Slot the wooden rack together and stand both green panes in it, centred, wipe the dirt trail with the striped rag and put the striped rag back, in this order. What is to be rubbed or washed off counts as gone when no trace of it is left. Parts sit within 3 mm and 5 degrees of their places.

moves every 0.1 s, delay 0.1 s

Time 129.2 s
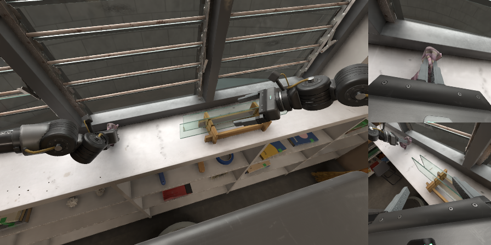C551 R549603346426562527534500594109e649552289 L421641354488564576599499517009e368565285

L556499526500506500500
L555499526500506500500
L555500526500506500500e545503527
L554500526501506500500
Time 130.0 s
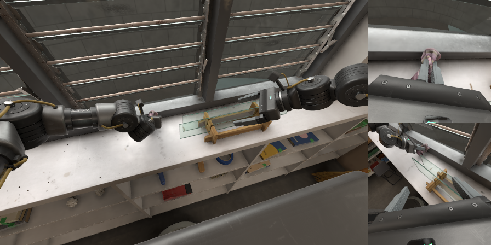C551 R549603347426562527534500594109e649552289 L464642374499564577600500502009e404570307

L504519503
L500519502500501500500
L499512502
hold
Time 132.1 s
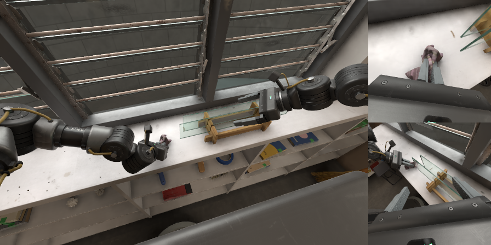C551 R549603347426562527534500594109e649552289 L477651339523572566594500467008e400573305

L508501474497507501500
L509500471497508501500
L508500471497508501500
L507500476498507501500
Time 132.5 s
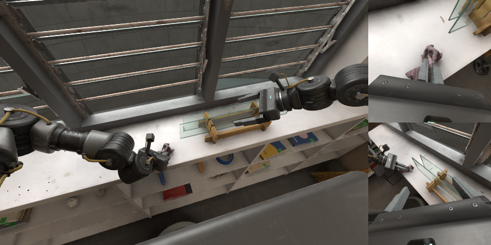C551 R549603347426562527534500594109e649552289 L480650328529574560590500457008e400573305

L501501492499502501500
L494501512501497500500
L489501526502493499500
L488502529502492499500
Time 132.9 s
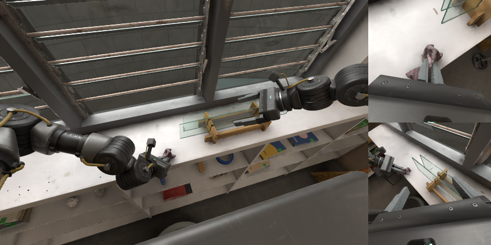C551 R549603347426562527534500594109e649552290 L481650325530575559589500454008e400574305

L489503528502492499500
L491503527502493499500
L491503528503493499500
L490503530503492499500
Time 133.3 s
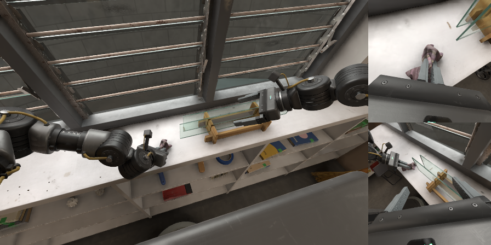C551 R549603347426562527534500594109e649552290 L477651336525573564593500464008e398574304

L489503532502491499500
L489504534502491500500
L490504534503491500500
L490503533503491500500
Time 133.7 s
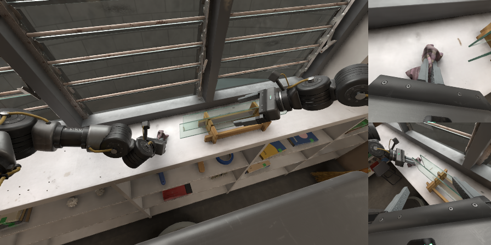C551 R549603347426562527534500594109e649552290 L473651349518570569597500475008e398575304

L489504534503490500500
L489503535503490500500
L489503534502491500500
L489503533502491500500
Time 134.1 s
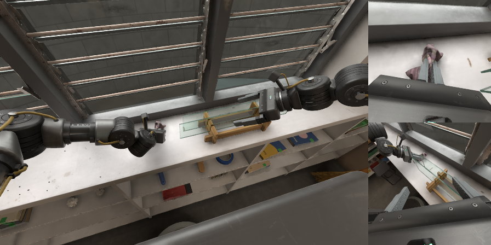C551 R549603347426562527534500594109e649552290 L469651363509566574599500489008e401577305

L492503526502493500500
L498503513
L505503497500501500500
L512503482498505500500
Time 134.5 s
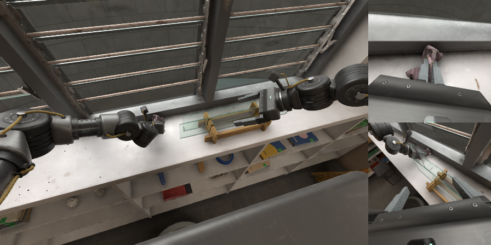C551 R549603347426562527534500594109e649552290 L466651373502564577600500498008e404577306

L515503472497508500500
L514503467496509500500
L512503466496509501500
L510503466496509501500
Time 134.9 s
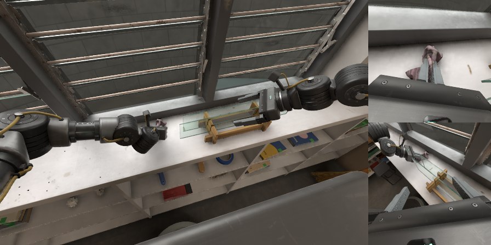C551 R549603347426562527534500594109e649552289 L471651363509566574599500489008e403577305

L511503465496510501500
L510502465496510501500
L510502466496509501500
L510502467496509501500
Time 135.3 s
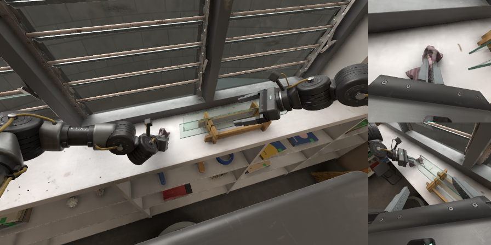C551 R549603347426562527534500594109e649552289 L475651350517570570597500476008e400577304

L510502468497509501500
L509501469497509501500
L509501471497508501500
L509501471497508501500
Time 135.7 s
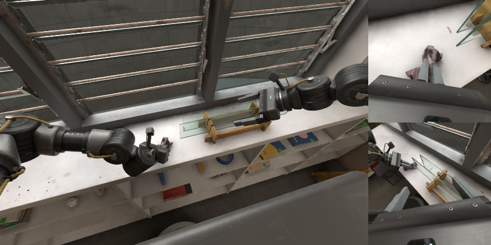C551 R549603347426562527534500594109e649552289 L479651337524572565593500464008e398578303

L510501470497508501500
L510501468496509501500
L506500477
L499500496499501500500
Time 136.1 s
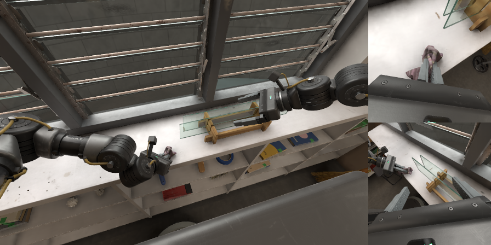C551 R549603347426562527534500594109e649552289 L482651325530575559589500454008e399579303

L493501514501497500500
L489502526502493499500
L488503529502492499500
L490503526502493499500
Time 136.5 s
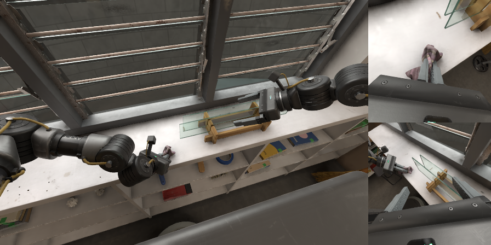C551 R549603347426562527534500594109e649552290 L480651328529575560590500457008e398579302

L491503526502493499500
L491503528502492499500
L491504531503492499500
L490504533503492500500
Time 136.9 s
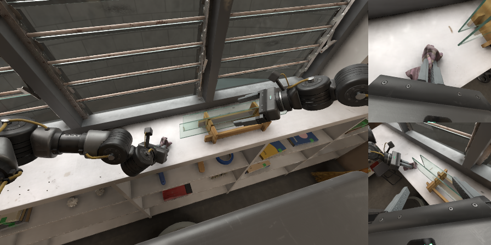C551 R549603347426562527534500594109e649552290 L476651340523572565595500467008e396579302

L489504533503491500500
L489504534502491500500
L490504534502491500500
L489503534503491500500
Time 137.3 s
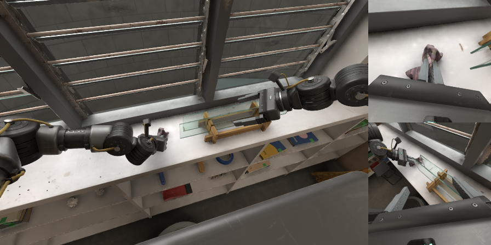C551 R549603347426562527534500594109e649552290 L473651353515569571598500479008e398580302

L489503533503491499500
L489503534503490499500
L490503532502491500500
L491503529502492500500
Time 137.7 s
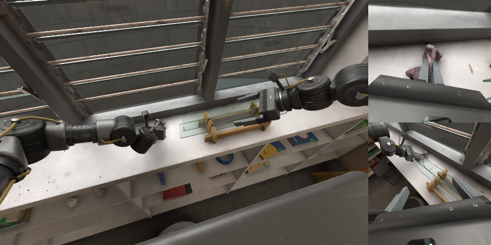C551 R549603347426562527534500594109e649552290 L469651367507565575600499492008e401581303

L494502521501494500500
L497502511
hold
hold
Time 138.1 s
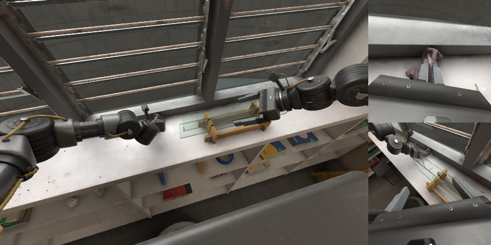C551 R549603347426562527534500594109e649552290 L466651375500564577600499500008e405581304

hold
hold
R500500501 L500493497
L501483493
L500472489
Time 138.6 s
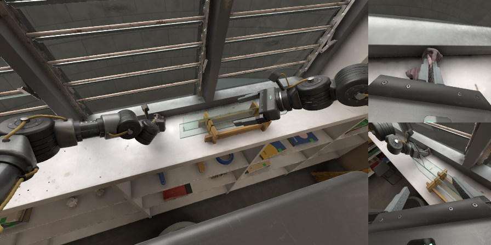C551 R549603347426562527534500594109e649552289 L466650375500564577600499500008e404581304

L496467485
L485471484501499500500
L473482483500498501500
L457491481
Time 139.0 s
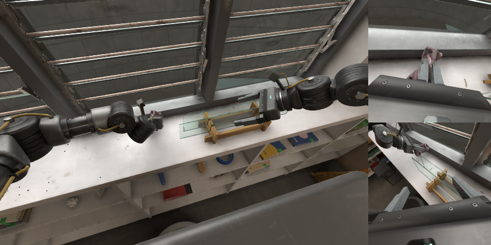C551 R549603347426562527534500594109e649552289 L464638369500564577600499500008e399579303

L447496478500498500500
L441498476500497500500
L440498476
L441498476500498500500e450487459
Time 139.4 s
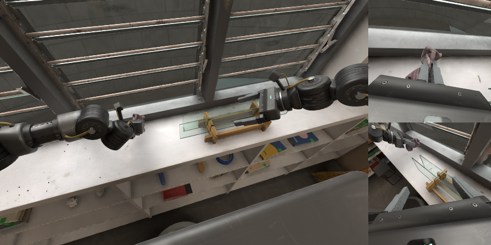C551 R549603347426562527534500594109e649552289 L444636360498564577600500503008e382578293

L441498476500498500500
L443498476499498500500
L442498476499498500500
L445498477500498500500
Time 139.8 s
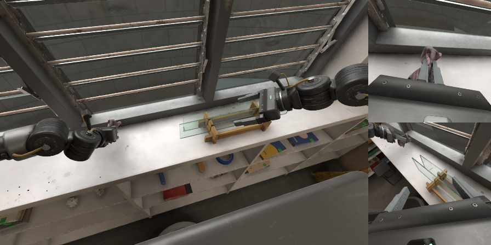C551 R549603347426562527534500594109e649552289 L419635351495564576600500506008e361573274

L448499479500498500500
L460500484
L473503489500499500500
L486510495
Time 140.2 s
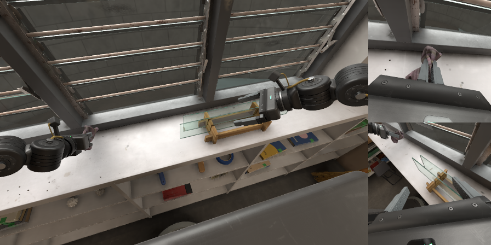C551 R549603347426562527534500594109e649552290 L399634343494565576600500508008e350570254

L495515499
L499512500
Le500501500
hold
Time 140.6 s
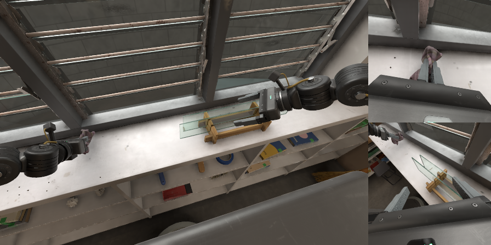C551 R549603347426562527534500594109e649552289 L395639341493565576600500509008e348573250

hold
hold
hold
hold
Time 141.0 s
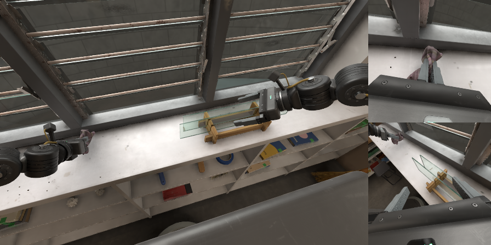C551 R549603347426562527534500594109e649552289 L395639341493565576600500509008e348572250

L501500501
hold
hold
hold
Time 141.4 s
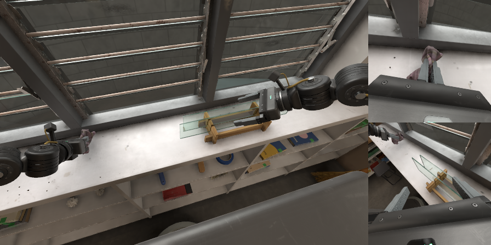C551 R549603347426562527534500594109e649552289 L395639341493565576600500509008e348572250

hold
L500506500
L500512500
L500517500
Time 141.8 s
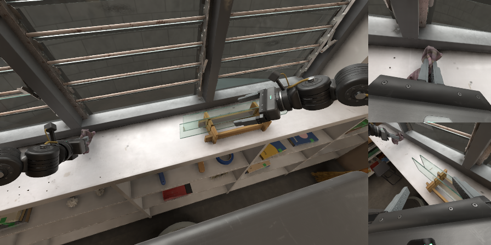C551 R549603347426562527534500594109e649552289 L395639342493565576600500509008e348573250

L500517500
L499517499
L499514499500500500540
L500509499500500500540
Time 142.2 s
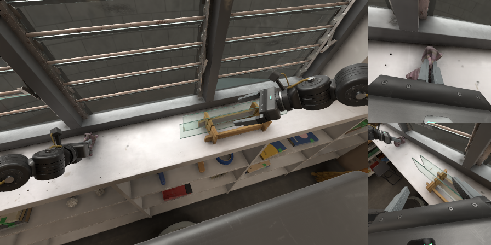C551 R549603347426562527534500594109e649552289 L395646342493565576600500509008e350577250

L500503500501500500540
L500500500500500500540
L500500500500500500540
L501500500500500500528
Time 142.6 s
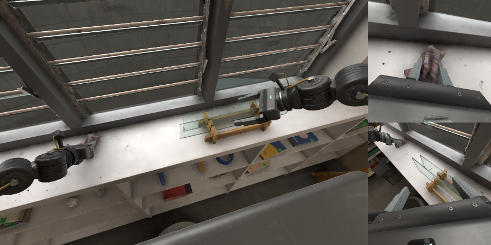C551 R549603347426562527534500594109e649552289 L395649341493565576600500509042e350579250

hold
hold
L500498499
L500493496
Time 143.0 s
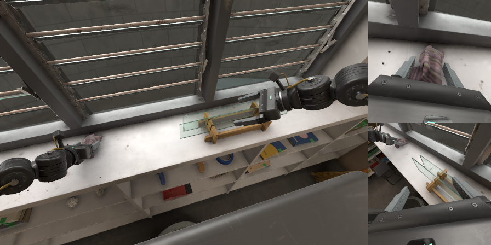C551 R549603347426562527534500594109e649552289 L395649341493565576600500509070e350579250

L501485491e495489495
L501473486e492481492
L502461484e491474492
L502453484
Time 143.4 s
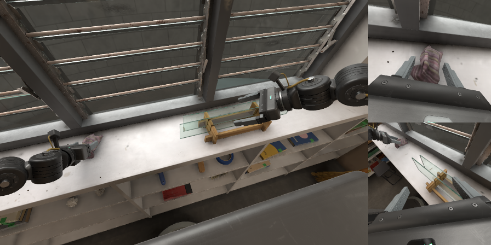C551 R549603347426562527534500594109e649552289 L395643338493565576600500509070e348575248

L502448484
L502448483
L501449483
L501452482
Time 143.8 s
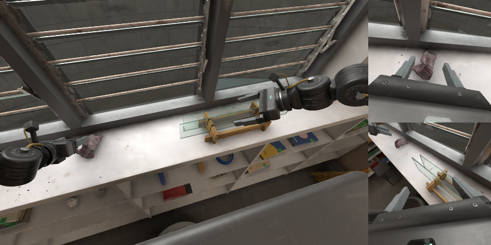C551 R549603347426562527534500594109e649552289 L396622331493564576600500509070e345561246

L500458481e499460505
L501470485e502466505
L501480490e504461505
L500490495e504468505
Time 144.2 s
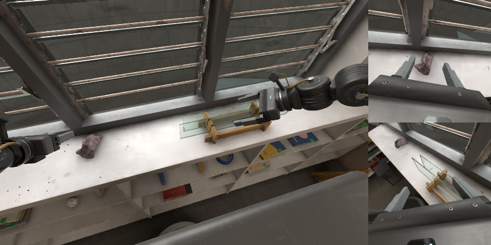C551 R549603347426562527534500594109e649552289 L397605324493564576600500509070e345547247

hold
hold
L499500500
hold
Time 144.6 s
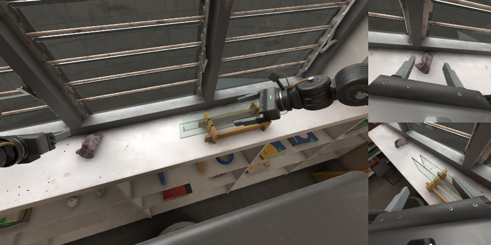C551 R549603347426562527534500594109e649552289 L397603322493565576600500509070e346538247

hold
hold
hold
hold
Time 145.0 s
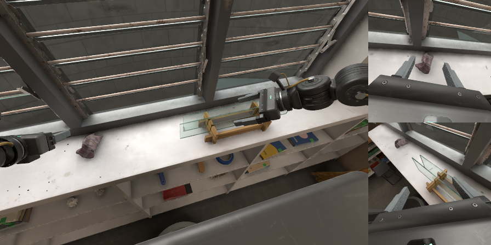C551 R549603347426562527534500594109e649552289 L397602322493565576600500509070e346539247

hold
hold
hold
hold
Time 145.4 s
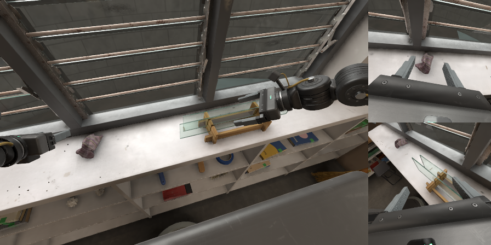C551 R549603347426562527534500594109e649552289 L397602322493565576600500509070e346539247

hold
hold
hold
hold
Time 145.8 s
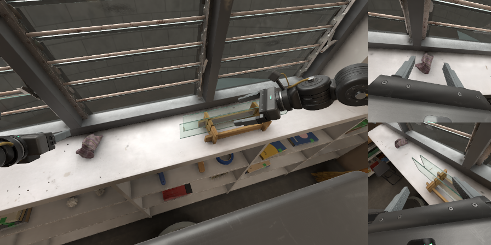C551 R549603347426562527534500594109e649552289 L397602322493565576600500509070e346539247

done
